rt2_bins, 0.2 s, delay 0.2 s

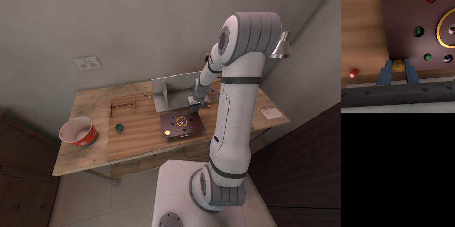R 509 36 890, 0 0 -100, -31 95 0, 25. Base. Head 5 54. Camera -4 156 1543, 59 5 -81, 8 -100 0

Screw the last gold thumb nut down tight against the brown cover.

0 128 128 128 128 128 131 170 128 128 128 128 128
